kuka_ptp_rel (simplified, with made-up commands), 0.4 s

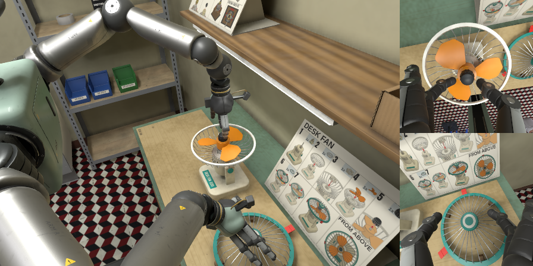R joints 97 70 -124 127 -28 -48 -134, 558 -309 174, 72 -2 -70, -17 -97 -15, 88, tips 0 -57 145, 23 103 129, 0 49 147, -23 103 129. L joints 116 -3 -129 69 -60 38 -122, 622 5 269, 1 -1 -100, -26 -97 1, 38, tips 0 28 145, 23 -91 139, 0 -27 146, -23 -88 140. Torso joints 802. Base. Camera 310 -696 850, 24 75 -61, 92 -37 -10

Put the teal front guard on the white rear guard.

R: PTP_REL {A1 -1.99, A2 -1.53, A3 -2.19, A4 -1.70, A5 5.66, A6 -0.05, A7 -13.35}
R: GRIP(67.5)
R: SET_thumb({thumb_x 0.0, thumb_y 9.8, thumb_z 0.1})
R: SET_middle({middle_x 0.0, middle_y -3.8, middle_z 0.0})
L: PTP_REL {A1 3.41, A2 15.62, A3 8.08, A4 18.73, A5 -5.59, A6 -17.00, A7 30.35}
L: GRIP(41.5)
L: SET_thumb({thumb_x 0.0, thumb_y -1.4, thumb_z -0.3})
L: SET_index({index_x 0.0, index_y -4.5, index_z -4.5})
L: SET_ring({ring_x 0.0, ring_y -7.7, ring_z -6.0})
